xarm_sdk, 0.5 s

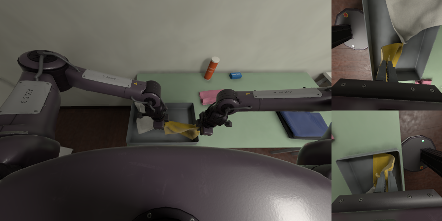R 326 -195 241, 8 4 -100, -99 8 -8, 5. L 351 18 254, 7 -11 -99, 99 -7 8, 3. Base. Head 0 62. Camera 120 -2 851, 47 0 -88, 0 -100 0
right.set_servo_cartesian([325.8, -195.3, 241.0, -175.4, 2.7, -94.1])
right.set_gripper_position(40)
left.set_servo_cartesian([350.7, 18.1, 254.0, 175.7, 6.2, 85.7])
left.set_gripper_position(24)
base.move(0.0, 0.0, 0.0)
head.move(0.0, 62.0)

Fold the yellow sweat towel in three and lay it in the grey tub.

right.set_servo_cartesian([316.6, -190.0, 233.4, -175.9, 2.2, -99.0])
right.set_gripper_position(6)
left.set_servo_cartesian([353.4, 23.5, 257.2, 175.9, 5.8, 80.7])
left.set_gripper_position(0)
base.move(0.1, 0.0, 0.0)
